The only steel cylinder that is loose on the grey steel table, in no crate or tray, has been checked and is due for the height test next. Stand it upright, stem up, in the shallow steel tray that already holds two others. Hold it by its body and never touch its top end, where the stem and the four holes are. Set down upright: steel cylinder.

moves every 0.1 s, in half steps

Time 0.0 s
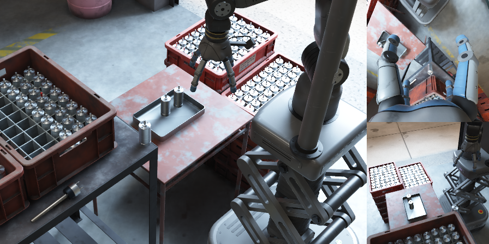C544 R531756563500600500429500429126t500427623i572500623m500572623r428500623e597684574

R502498501t500501500i499500500m500499500r501500500
R497504503499498502500t500512500i488500500m500488500r512500500
R487512506498494507500
R476522509497490511500t500510499i490500499m500490499r510500499
R467532514496486516500t500507499i490500499m500490499r510500499
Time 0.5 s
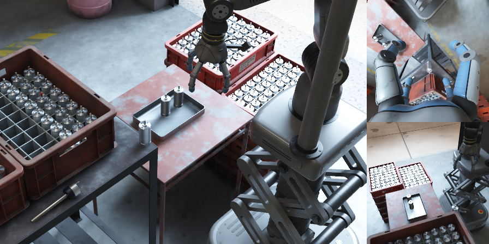C544 R526759564494600498433495426106t500440623i559500623m500559623r441500623e596684574

R456542515495482520500t500506500i489500500m500489500r511500500
R446550516495478524500t500505500i488500500m500488500r512500500
R442556515493476527500t500506500i490500500m500490500r510500500
R439558512494474529500t500507500i495500500m500495500r505500500
R440558507494474529500t500508500i496500500m500496500r504500500
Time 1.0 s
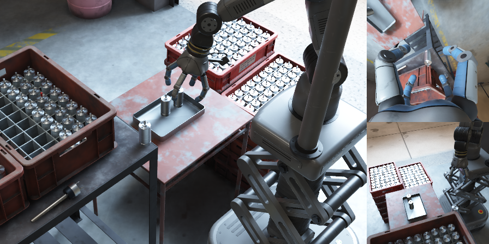C544 R511774567474596489454478414082t500450623i546500623m500546623r454500623e587686575

R440558501493476527500t500499500i498500500m500498500r502500500
R443552496493478525500t500506500i484500498m500484498r516500498
R452544491494480523500t500503500i499500500m500499500r501500500
R462534492497484520500t500505500
R472524491498488515500
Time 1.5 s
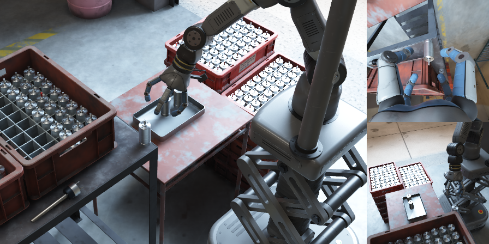C544 R497787566459589479475467409073t500456623i542500623m500542623r458500623e574692577

R481516493498494509500t500501500
R488510493499498504500
R494504493
R499502496
hold
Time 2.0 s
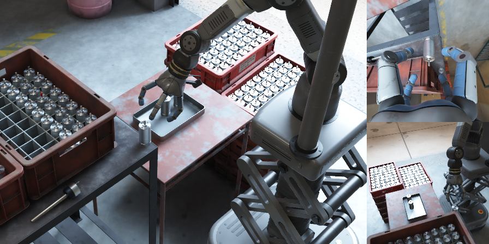C544 R495789564457588478478466409074t500456623i544500623m500544623r456500623e570694577

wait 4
R504494501
hold
hold
hold
R492506494t500501500i499500500m500499500r501500500
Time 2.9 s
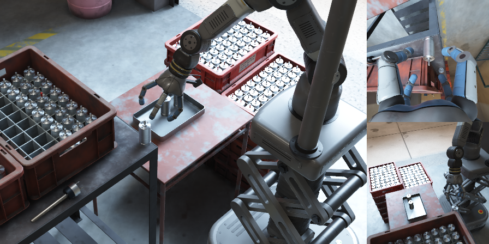C544 R495789564457588478478466409074t500456623i544500623m500544623r456500623e571694577

R481516487498498501500t500509499i487500498m500487498r513500498
R473532481t500504500i496500500m500496500r504500500
R473544481t500512498i484500497m500484497r516500497
R481548487t500499501i503500501m500503501r497500501
R490544493t500502501i499500501m500499501r501500501
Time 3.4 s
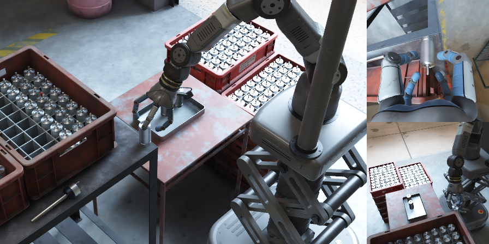C544 R489799560458588477478466409053t500466622i532500622m500532622r468500622e562700575

R495534497t500500501
R499526498
R502518499
R502510499
R502504499
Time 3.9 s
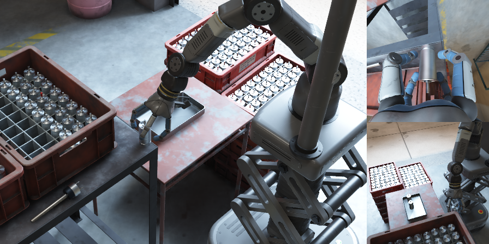C544 R488806560458588477478466409056t500465623i535500623m500535623r465500623e557704575

R502502499
hold
hold
hold
Rt500506500i495500500m500495500r505500500
hold
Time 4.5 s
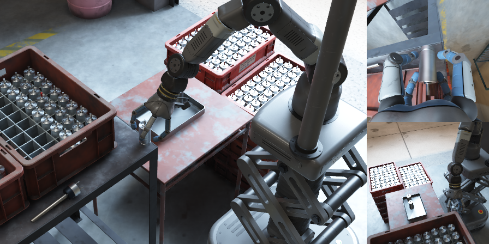C544 R488806560458588477478466409051t500468623i533500623m500533623r467500623e557705575

Rt500506500i495500500m500495500r505500500
Rt500506500i495500500m500495500r505500500
Rt500506500i495500500m500495500r505500500
Rt500506500i495500500m500495500r505500500
Rt500501500i495500500m500495500r505500500
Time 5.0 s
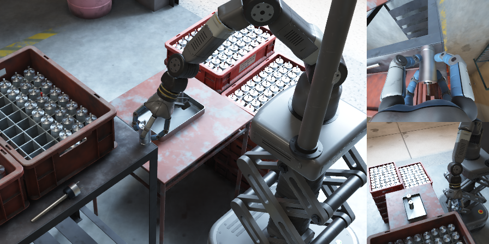C544 R488806560458588477478466409036t500476624i526500623m500526623r474500623e557705575

Ri495500500m500495500r505500500
Ri494500500m500494500r506500500
Rt500507497i492500497m500492497r508500497
Rt500520491i476500487m500476487r524500487
Rt500529483i463500474m500464474r537500474
R504492501t500530481i461500470m500461470r539500469
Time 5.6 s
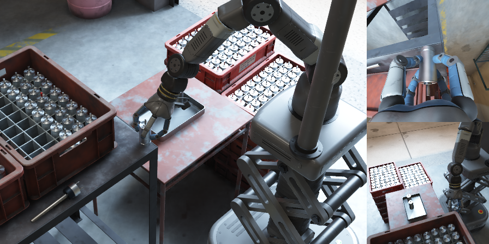C544 R488806560458588477478466409030t500478623i522500623m500521623r478500623e557705575

R505484503m500462471r538500470
R508474506m500463472r537500472
R514462513
R519452528
R520452548
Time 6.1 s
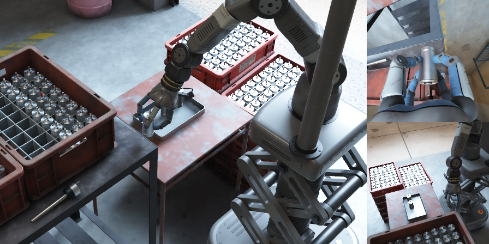C544 R490799564457588477478465409029t500478622i522500623m500521622r479500622e562700576

R520464569
R520478588500502500500
R519494599500510500500
R517508601501518498500
R516524597503522495500
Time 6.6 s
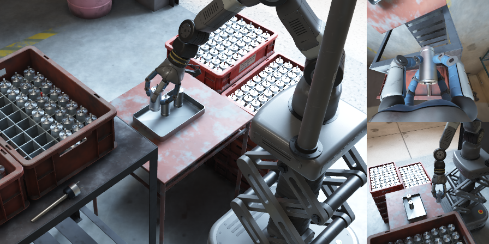C544 R494797586457588480472466410029t500478622i522500623m500521622r479500622e566698586

R514536592503524495500
R515548585501526496500
R515556581501526496500
R514562575503524495500
R512568569503524495500
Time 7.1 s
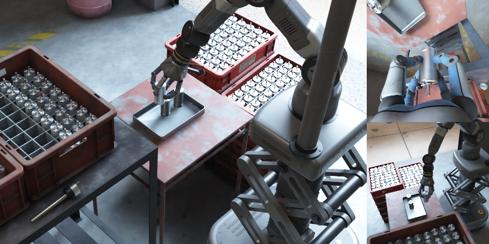C544 R497813611458590492449469420029t500478622i522500623m500521622r479500622e560706597

R511574566501524496500
R512576561501524496500
R512572555503522497500
R509562545503520497500i461499469r537499473
R506548536501514498500
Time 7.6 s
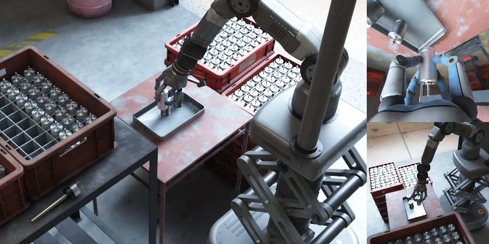C544 R499833626461592501433472431029t500478622i522500623m500521622r479500622e554721607

R506534527500508500500
R506522519500504500500
R505512511
R504506505
R503500503
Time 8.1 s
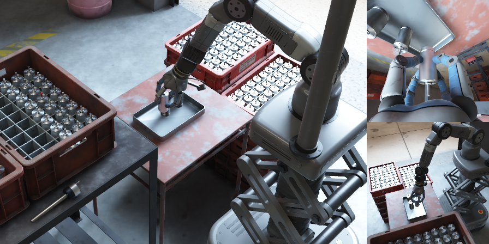C544 R500839630462592502431473433029t500478622i522500623m500521622r479500622e552727610

hold
hold
hold
R499504498
R493516498501502502500
R489528497499504502500
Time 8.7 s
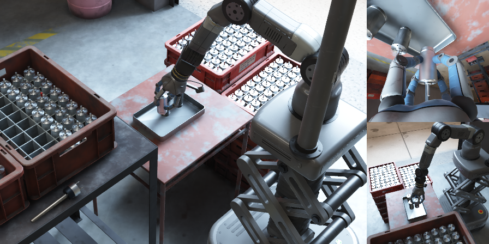C544 R498842629461592502431472434029t500478622i522500623m500521622r479500622e551730610

R487536498499504502500t500528482i461499468m501463473r537499473
R489542499499504502500i461499468m501463473r537499473
R493544498i461499468m501463473r537499473
R498538499501502502500i461499468m501463473r537499473
R502528499i461499468m501463473r537499473
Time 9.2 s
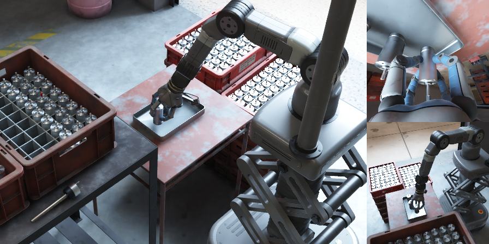C544 R496854629460592502429471436029t500478622i522500623m500521622r479500622e548742611

R502520501i461499468m501463473r537499473
R502514501i461499468m501463473r537499473
R502508499i461499468m501463473r537499473
R502504499i461499468m501463473r537499474
Ri461499468m501463473r537499474
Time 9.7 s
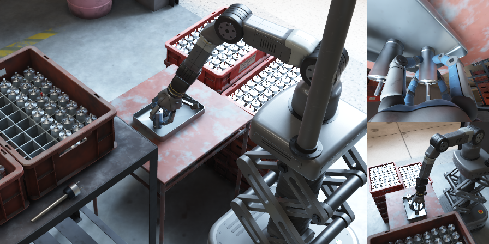C544 R495859629460592503429471436029t500478622i522500623m500521622r479500622e548746611

R504498499i461499468m501463473r537498473
Ri461499468m501463473r537498473
Ri461499468m501463473r537498473
Ri461499468m501463473r537498473
Ri461498468m501463473r537498473
R502500499t500522488i468499478m501470482r530499482
Rt500508497i488499495m500489496r511499496
